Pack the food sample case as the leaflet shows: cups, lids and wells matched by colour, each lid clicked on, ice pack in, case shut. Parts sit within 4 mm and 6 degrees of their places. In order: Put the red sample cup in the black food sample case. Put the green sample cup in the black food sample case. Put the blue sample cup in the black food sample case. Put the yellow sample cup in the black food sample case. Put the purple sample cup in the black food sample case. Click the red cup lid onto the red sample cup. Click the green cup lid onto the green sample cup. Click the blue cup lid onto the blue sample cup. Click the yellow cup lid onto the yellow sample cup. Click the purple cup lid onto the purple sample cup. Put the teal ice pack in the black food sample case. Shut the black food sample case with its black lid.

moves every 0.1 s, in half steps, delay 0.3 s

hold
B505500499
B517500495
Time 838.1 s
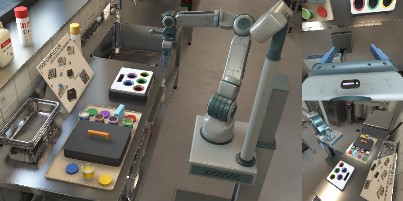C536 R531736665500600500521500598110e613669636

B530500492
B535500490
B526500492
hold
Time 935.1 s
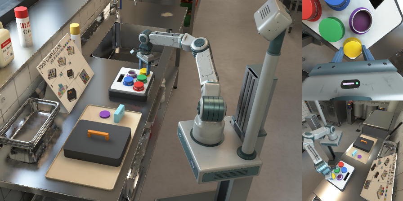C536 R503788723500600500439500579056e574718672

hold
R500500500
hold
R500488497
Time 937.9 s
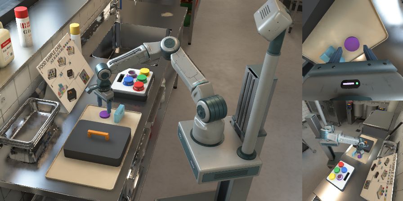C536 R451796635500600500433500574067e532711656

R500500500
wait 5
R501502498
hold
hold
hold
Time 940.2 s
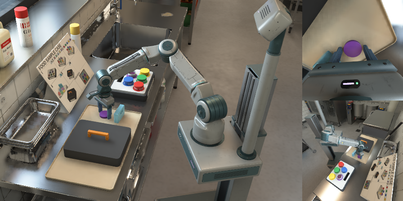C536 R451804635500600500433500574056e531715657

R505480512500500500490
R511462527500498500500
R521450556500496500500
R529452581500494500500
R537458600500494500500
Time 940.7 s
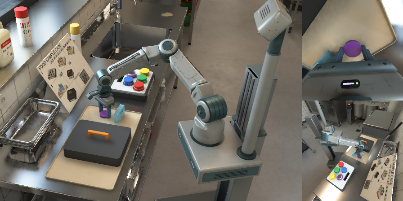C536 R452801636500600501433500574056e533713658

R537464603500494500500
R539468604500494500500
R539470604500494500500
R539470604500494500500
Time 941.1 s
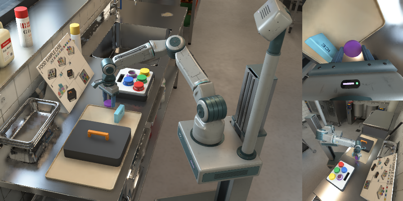C536 R458792652500600500430500571056e544710662

R537470603500494500500
R538470601501494498500
R540470603501494498500
R539470604502494501500
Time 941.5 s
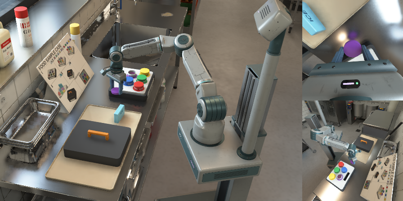C536 R466786673500600500427500568056e554710666

R539470604502494501500
R539472604500494500500
R538478601501494498500
R535498596501494498500
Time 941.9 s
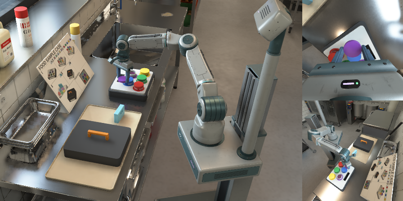C536 R474780694500600500424500565056e559712668

R531520582
R518538554
R508540525
R502526504502498501500
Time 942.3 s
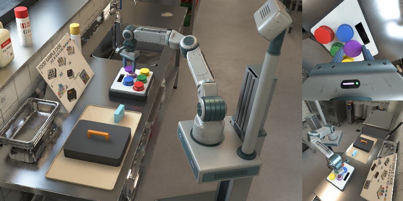C536 R482777714500600499421500561056e558717670

hold
hold
hold
hold
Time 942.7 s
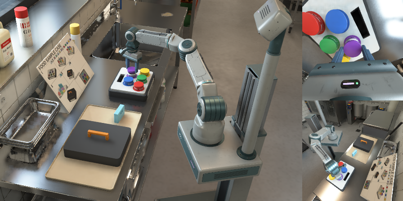C536 R484784719500600500421500561056e558720671

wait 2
R498504499
R498506499
R498508499
R500508500
R501510498
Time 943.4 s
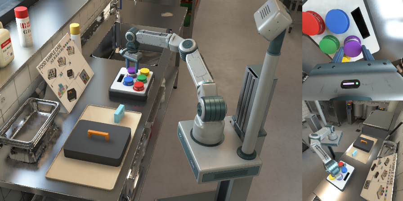C536 R484784718500600500420500561056e558720671

R500510500
R500506500
hold
hold
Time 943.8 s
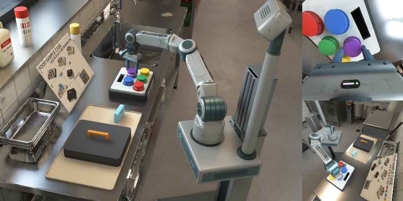C536 R484786718500600500420500561056e558721671

hold
R500510500
R500518500
R500522500
R500524500
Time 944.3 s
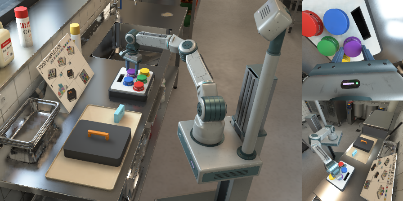C536 R484787718500600500420500561056e558721671

hold
R500522500
R500510500
R500500500
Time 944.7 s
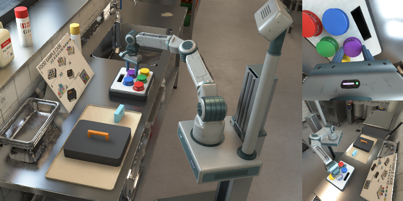C536 R484788718499600501420499561056e558722671

hold
R500498500
hold
hold
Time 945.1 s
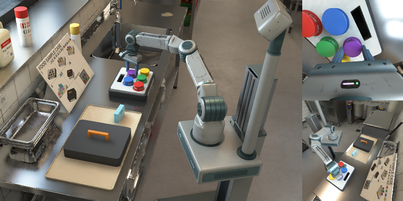C536 R484788718500600500420500561056e558722671

hold
hold
R500498497
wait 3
R500498500500500500511
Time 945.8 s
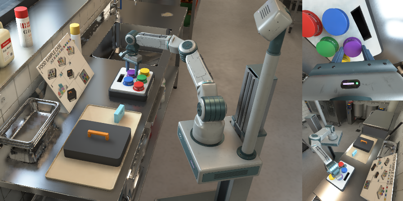C536 R484788718500600500420500561056e558722671

hold
hold
R500500500
R500496500
R501474498
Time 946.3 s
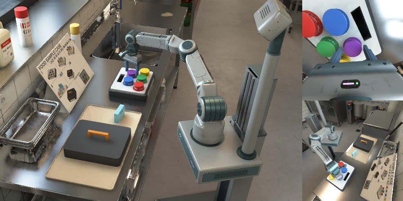C536 R484788718500600500420500561067e558722671

R499450489
R494450451500496500500
R488470407500490500500
R486490382500486500500
R484500378500486500500
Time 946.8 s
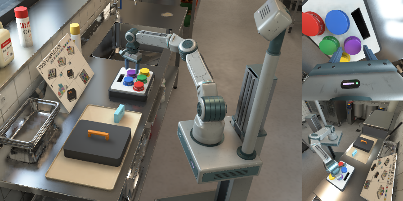C536 R484781717500600500420500561067e560717670

R484506378498486499500
R484506375498488499500
R485504376500488500500
R485504376500486500500
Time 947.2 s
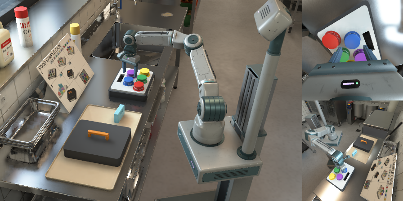C536 R480779694500600501415499553067e564709668

R484506378497486500500
R482506377497486500500
R484506378498486499500e470488486
R484506378500486500500e464488484
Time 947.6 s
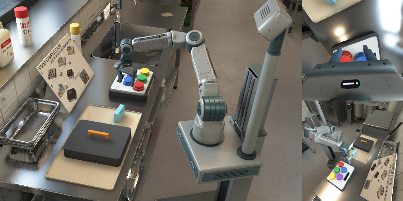C536 R477780670500600501411500545067e563704665

R484508381500488500500e460490483
R486506388500488500500
R490510414498490499500
R492514447
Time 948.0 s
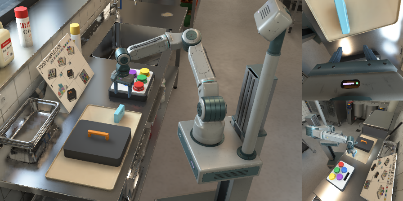C536 R474782648500600501407500538067e558702663

R498512477
hold
hold
hold
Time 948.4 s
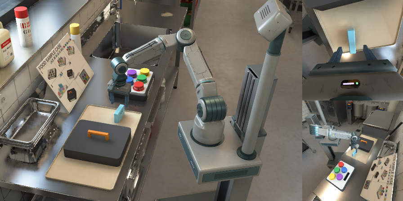C536 R471784630500600500405500532067e550701660

hold
hold
R498520499500500500472
R498538499
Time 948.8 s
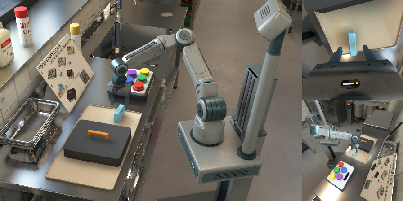C536 R471784630500600500405500532067e550701660

R498546499
R500538500
R501524498
hold
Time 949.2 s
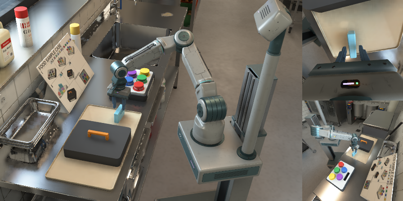C536 R471790630500600500405500532039e548704661

hold
hold
R500498500500500500461
hold
R500500500
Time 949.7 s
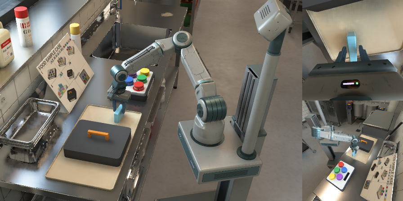C536 R471793629500600500405500532039e547705661

hold
R500488503
R499466507
R498444527
R498432553500498500500
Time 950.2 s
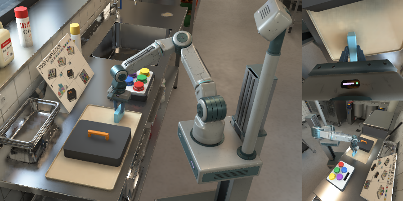C536 R471793629500600500405500532024e548705661

R496436580500496500500
R495450597500496500500
R495466607500496500500
R494476611
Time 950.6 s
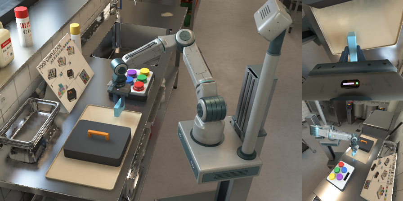C536 R470782637500600500405500531024e553701661

R494478611502496501500
R493478609502496501500e506524515
R495478610502496501500
R494480611500496500500
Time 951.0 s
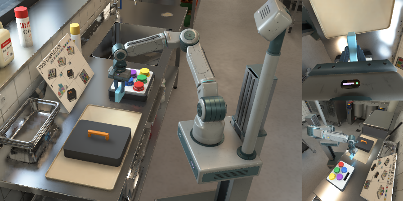C536 R470776655500600499404501529024e556703663

R495480610
R493480609502496501500
R493482609502496501500
R494488611503496500500
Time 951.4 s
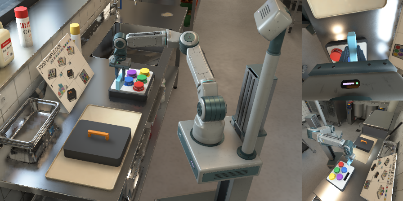C536 R469771680500600499403500525024e555709666

R494510599503496500500
R495540579
R496558551
R497554526
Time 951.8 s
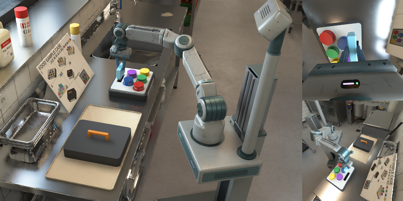C536 R468768703500600500403500523024e547715666

R496534505
R500514497
hold
R500500500
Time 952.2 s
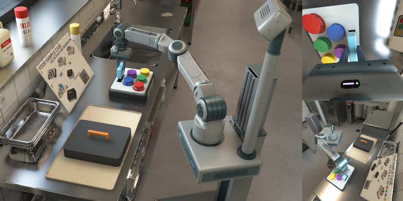C536 R468778712500600500402500522024e544721666

hold
hold
hold
hold
R500500497
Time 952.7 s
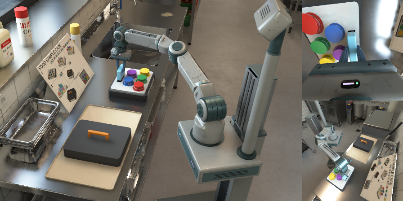C536 R468780712500600500402500522024e544722667

R500504497500498500500
R498508499
R500512500
R500512500
R501512498
R500510500
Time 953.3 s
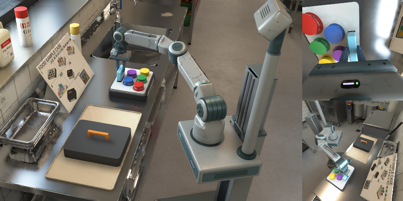C536 R468781711500600500402500521024e544723667

R500510500
R500510500
R500510500
R500510500
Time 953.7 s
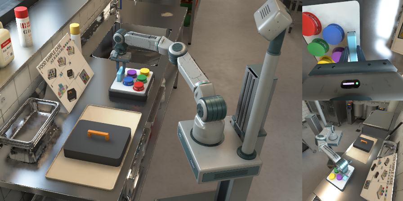C536 R468784711500600500402500521024e544724667

R500512500
R501512498
R501512498
R500510500
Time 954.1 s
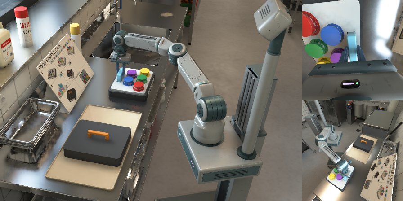C536 R468786711500600500402500521024e545725668

R500512500
R500512500
R500512500
R500508500e498498499
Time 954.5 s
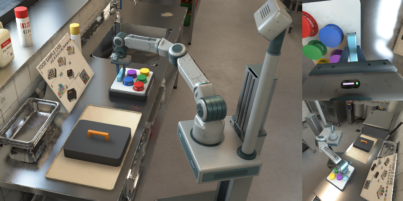C536 R468789711500600500402500521024e545726668

R500506500e497494497
R500498500e502502501
hold
hold
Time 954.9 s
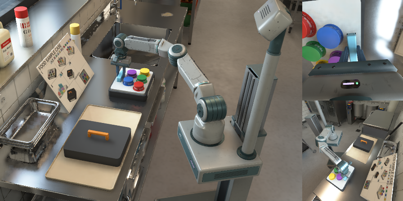C536 R468790711500600500402500521024e545727668

hold
hold
hold
R500500500500500500516
hold
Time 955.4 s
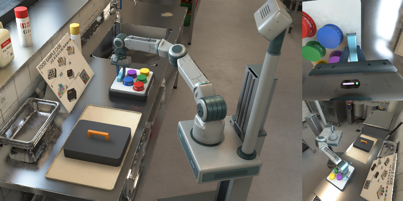C536 R468790711500600500402500521024e545727668

hold
hold
R501488498
R500464497
R498444477500508500500
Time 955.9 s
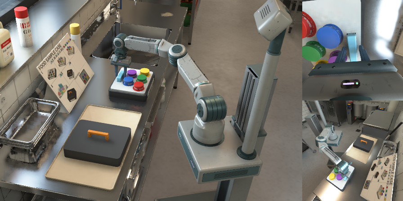C536 R468790711500600500402500521040e545727668

R492440434500522500500
R488452395498534499500
R486472372498540499500
R484490365498544499500
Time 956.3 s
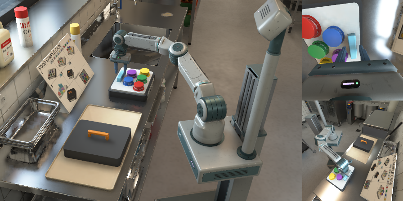C536 R467781706500600500404500527040e547721667

R485500361499546502500
R484500360497546500500
R485500361497546500500
R484500360497546500500
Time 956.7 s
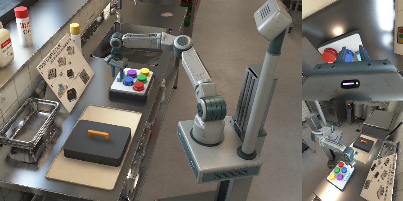C536 R463778680500600501416499554040e550711665

R485502361497546500500
R485502361498544499500
R484502362498544499500
R485500361500546500500
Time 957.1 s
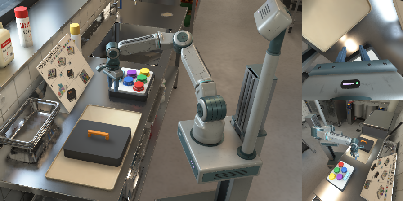C536 R460778652500600500438500578040e547702659

R485498361499546502500
R484500362497546500500
R485500364497546500500
R485500364498546499500
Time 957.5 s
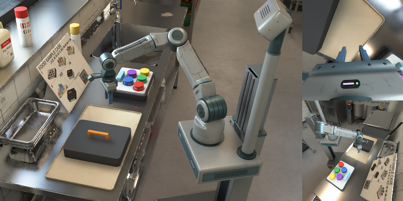C536 R456778625500600501465499594040e537695650

R485500361499544502500
R486500366499544502500
R487502378499542502500
R490504399498534499500
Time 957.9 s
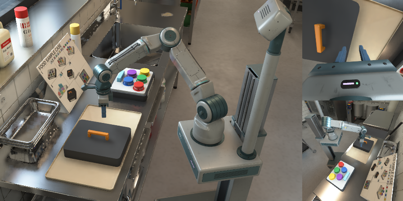C536 R453778597500600500496500600040e526690637

R493510430498522499500
R495512462500512500500
R499508486499506502500
hold
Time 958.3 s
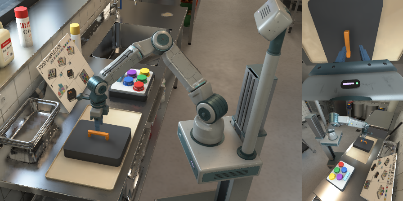C536 R450779577500600500519500598040e517689625

hold
hold
hold
hold
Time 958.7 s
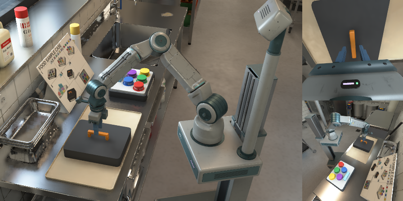C536 R450780575499600500522500598040e516689624

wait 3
R499520502
R499538504
R500546503
R500536500
R500522500
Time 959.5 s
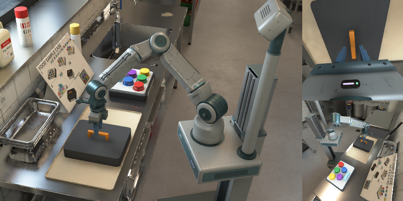C536 R450784575500600500522500598040e515691624

hold
hold
hold
R500500500500500500460
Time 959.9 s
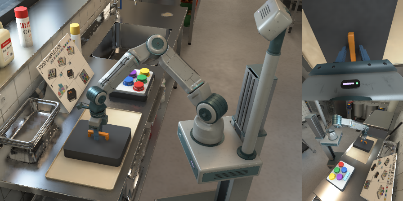C536 R450789575499600500522500598040e513693625

hold
hold
hold
R502486504500502500500
R504460511500504500500
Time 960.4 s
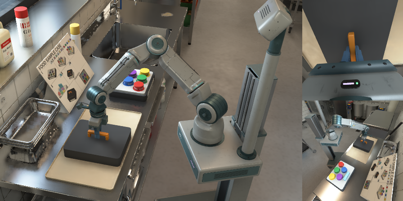C536 R450789575499600500522500598015e513693624

R510438532500512500500
R518428564500522500500
R523440592500530500500
R528456608500536500500
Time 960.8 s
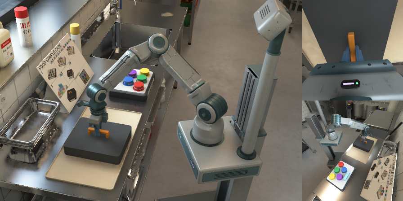C536 R450782578499600500525500597016e517689625

R528474614500538500500
R528480617500540500500
R528482617500538500500
R528482617501538498500
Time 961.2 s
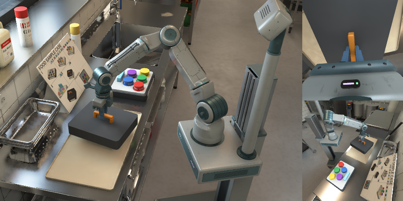C536 R455774595499600500545500590016e527683631

R528482617501538498500
R528482617500540500500
R531482616500540500500
R530482615500540500500
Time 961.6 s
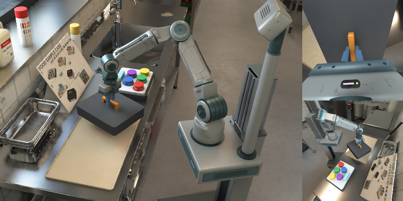C536 R462770621500600500569500572016e543679638

R528484617500538500500
R528484617500538500500
R528482617500538500500
R530482615501540498500
